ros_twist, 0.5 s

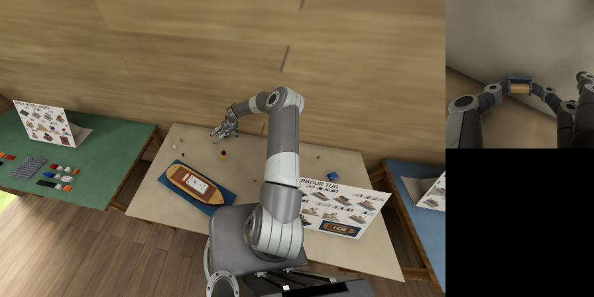R 753 32 38, 24 11 -96, -31 95 4, 38, tips 0 -32 175, 30 106 171, 0 29 178, -30 106 171. Base. Camera 12 148 925, 57 -7 -82, -12 -99 0

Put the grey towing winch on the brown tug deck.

twist: {linear: {x: -0.001, y: 0.000, z: 0.060}, angular: {x: 0.00, y: 0.00, z: 0.00}}
gripper: {position: 0.024}
thumb: {thumb_x: 0.000, thumb_y: 0.000, thumb_z: 0.000}
index: {index_x: 0.000, index_y: -0.009, index_z: 0.005}
middle: {middle_x: 0.000, middle_y: 0.000, middle_z: 0.000}
ring: {ring_x: 0.000, ring_y: -0.018, ring_z: 0.009}
cmd_vel: {linear: {x: 0.000, y: 0.000}, angular: {z: 0.000}}
